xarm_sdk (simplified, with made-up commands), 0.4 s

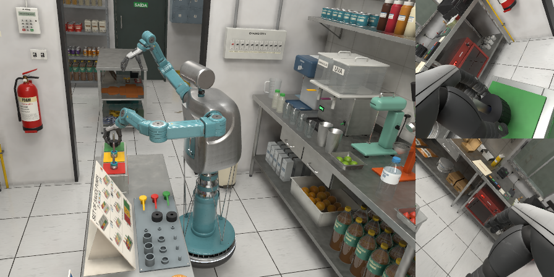R 403 -408 487, 0 0 -100, 100 0 0, 96, tips 15 -12 123, 21 106 124, 4 106 125. L 568 -104 140, 0 0 -100, -82 58 0, 42, tips 21 -16 124, 24 -74 125, 5 -70 125. Base. Camera 731 1739 1039, -34 -84 -42, -94 34 8
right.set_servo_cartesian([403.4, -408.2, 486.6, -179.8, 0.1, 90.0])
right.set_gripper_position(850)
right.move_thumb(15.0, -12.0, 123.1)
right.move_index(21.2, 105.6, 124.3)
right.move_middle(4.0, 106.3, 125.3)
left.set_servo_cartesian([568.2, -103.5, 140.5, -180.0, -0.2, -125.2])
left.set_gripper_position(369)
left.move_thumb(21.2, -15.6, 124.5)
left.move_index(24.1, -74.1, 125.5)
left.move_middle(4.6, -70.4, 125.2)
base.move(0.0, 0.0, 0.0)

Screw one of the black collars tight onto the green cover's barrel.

right.set_servo_cartesian([402.9, -408.4, 486.7, -179.8, 0.0, 90.0])
left.set_servo_cartesian([567.0, -102.5, 161.7, -180.0, -0.2, -124.6])
left.set_gripper_position(433)
left.move_thumb(20.1, -11.1, 124.5)
left.move_index(23.5, -79.5, 125.5)
left.move_middle(4.5, -76.7, 125.5)
base.move(-0.1, -0.1, 0.0)
